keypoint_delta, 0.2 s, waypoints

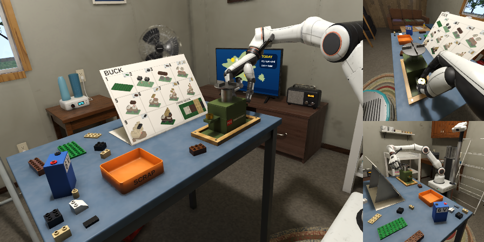R 219 300 935, 3 87 -49, -100 0 -6, 10, tips 22 44 177, 22 87 178, 10 64 89, -14 61 79, -31 59 72. Base. Camera 398, -3 37 93, 100 9 0

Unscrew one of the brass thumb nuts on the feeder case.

R507501500483499497492499503t500499500i500501500m500500500r500500500l501500500 B500500500
